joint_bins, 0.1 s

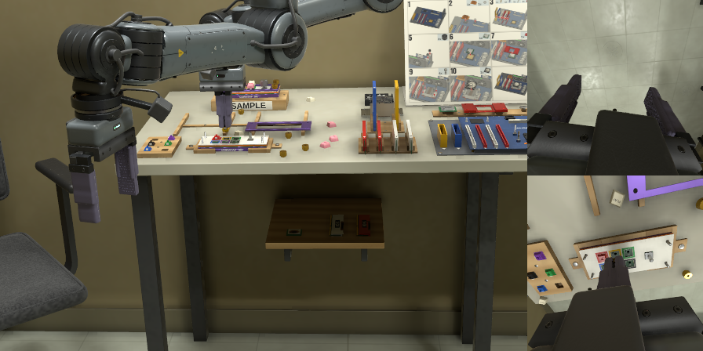R joints -10 2 -35 95 43 -84 66, 314 -87 59, 0 0 -100, -96 -27 0, 3. L joints 0 2 70 101 5 -103 -75, 166 627 169, 0 0 -100, 0 -100 0, 94. Torso joints 583. Base. Camera -470 1595 616, 36 -87 -35, -93 -37 -5

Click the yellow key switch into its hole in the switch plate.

128 128 128 128 128 128 128 0 128 128 128 128 128 128 128 255 128 128 128 128
